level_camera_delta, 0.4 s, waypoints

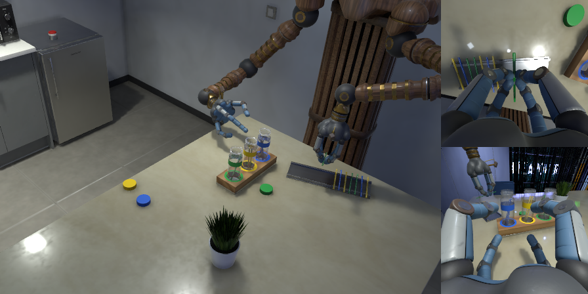R 136 994 1567, 53 0 -85, -60 70 -38, 97, tips 0 -58 179, 59 0 179, 0 58 179, -59 -1 179. L 483 999 1344, -12 98 -15, -91 -17 -38, 8, tips 0 14 177, 14 -1 177, 1 -14 177, -13 1 177. Base. Camera 1123, 3 58 81, 100 -6 0

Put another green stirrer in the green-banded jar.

R499500500500500500501t500499499i500501499m500501500r500500500 L412422487474509517493t500494496i491505495m497508496r509496495 B500500500
